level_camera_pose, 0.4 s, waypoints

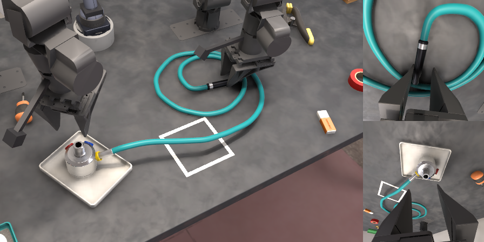R -162 656 522, 16 97 17, -95 10 30, 53. L 154 785 797, -3 100 1, -32 -2 95, 37. Camera 800, 4 77 64, 100 -6 0
R460664380516597517405510530053 L539696449497600501468498595037

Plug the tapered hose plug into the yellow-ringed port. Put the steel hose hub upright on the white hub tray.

R460664380515597517405510530053 L538679450497600502468497595037
